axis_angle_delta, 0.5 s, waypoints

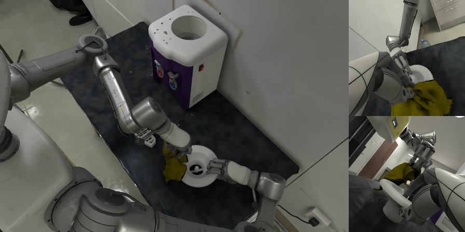R 478 -320 66, -19 67 -72, -20 69 69, 15, tips 16 34 134, 23 66 136, 6 65 136, -11 70 131. L 416 -193 181, 1 -1 -100, -33 94 -1, 2, tips 16 -38 135, 26 -54 136, 5 -59 136, -12 -52 131. Base. Camera 100 -424 1088, 41 32 -85, 64 -77 1

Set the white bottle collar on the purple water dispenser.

right position: 0.0 0.0 0.0; rotation: -0.78 0.44 0.45 0.1; gripper: 0.1; thumb: 0.4 3.4 -1.4; index: -0.2 -2.1 -0.8; middle: 0.0 -1.2 -0.6; ring: -0.1 -0.5 -0.1
left position: 4.6 9.3 0.7; rotation: 0.04 0.03 1.00 14.4; gripper: 0.0; thumb: 0.5 -3.7 -1.8; index: -0.7 2.2 -1.1; middle: 0.1 1.3 -0.7; ring: 0.0 0.1 0.0
base: 0.0 0.0 0.0
